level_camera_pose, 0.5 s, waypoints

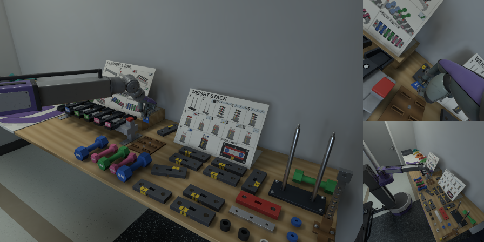R -173 490 1132, 0 100 -1, 54 0 84, 0, tips 15 39 122, 24 54 121, 7 53 123, -8 28 64, -17 31 57. Base. Camera 630, 1 41 91, 100 -2 0
R457622533500600499554500584000t500500500i500500500m500500500r500500500l500500500 B500500500

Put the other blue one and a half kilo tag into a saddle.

R431612542501600499554500584000t501510496i499496499m499493496r499500499l500500501
